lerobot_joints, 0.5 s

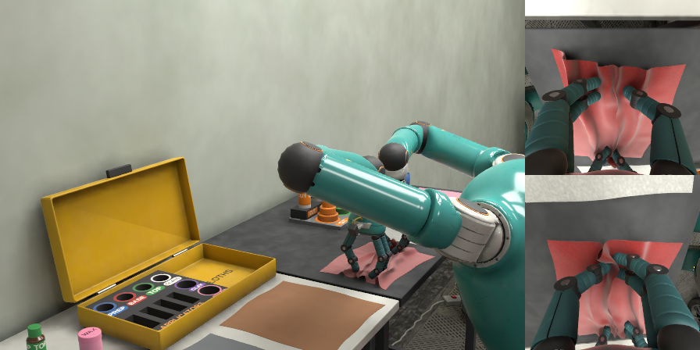R joints 124 57 -71 131 -76 89 105, 348 -65 16, -3 1 -100, -100 4 3, 2, tips 0 -11 145, 12 8 146, -12 7 146. L joints 143 67 -93 137 -73 74 94, 352 105 18, 3 0 -100, 100 -5 3, 30, tips 0 23 145, 12 -24 146, -12 -25 147. Torso joints 304. Base. Camera -220 1384 597, 54 -81 -24, -84 -55 -3
{"right_j1.pos": 124.4, "right_j2.pos": 56.8, "right_j3.pos": -70.9, "right_j4.pos": 131.4, "right_j5.pos": -75.6, "right_j6.pos": 89.1, "right_j7.pos": 105.0, "right_grip.pos": 1, "right_thumb_x.pos": 0.0, "right_thumb_y.pos": -10.8, "right_thumb_z.pos": 144.6, "right_index_x.pos": 11.5, "right_index_y.pos": 8.3, "right_index_z.pos": 145.8, "right_middle_x.pos": -11.5, "right_middle_y.pos": 7.3, "right_middle_z.pos": 146.0, "left_j1.pos": 143.4, "left_j2.pos": 67.1, "left_j3.pos": -93.3, "left_j4.pos": 137.2, "left_j5.pos": -73.5, "left_j6.pos": 74.5, "left_j7.pos": 93.8, "left_grip.pos": 24, "left_thumb_x.pos": 0.0, "left_thumb_y.pos": 23.1, "left_thumb_z.pos": 145.2, "left_index_x.pos": 11.5, "left_index_y.pos": -24.1, "left_index_z.pos": 146.5, "left_middle_x.pos": -11.5, "left_middle_y.pos": -24.7, "left_middle_z.pos": 146.6, "t1.pos": 304.2, "forward.pos": 0.0, "left.pos": 0.0, "turn_left.pos": 0.0}

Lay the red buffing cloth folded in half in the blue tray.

{"right_j1.pos": 124.3, "right_j2.pos": 56.8, "right_j3.pos": -70.9, "right_j4.pos": 131.4, "right_j5.pos": -75.7, "right_j6.pos": 89.0, "right_j7.pos": 104.9, "right_grip.pos": 3, "right_thumb_x.pos": 0.0, "right_thumb_y.pos": -12.3, "right_thumb_z.pos": 145.2, "right_index_x.pos": 11.5, "right_index_y.pos": 9.2, "right_index_z.pos": 146.1, "right_middle_x.pos": -11.5, "right_middle_y.pos": 8.3, "right_middle_z.pos": 146.5, "left_j1.pos": 143.0, "left_j2.pos": 67.0, "left_j3.pos": -93.5, "left_j4.pos": 136.3, "left_j5.pos": -74.0, "left_j6.pos": 74.6, "left_j7.pos": 93.0, "left_grip.pos": 14, "left_thumb_x.pos": 0.0, "left_thumb_y.pos": 18.1, "left_thumb_z.pos": 145.3, "left_index_x.pos": 11.5, "left_index_y.pos": -17.4, "left_index_z.pos": 146.4, "left_middle_x.pos": -11.5, "left_middle_y.pos": -18.0, "left_middle_z.pos": 146.5, "t1.pos": 304.1, "forward.pos": 0.0, "left.pos": 0.1, "turn_left.pos": 0.0}
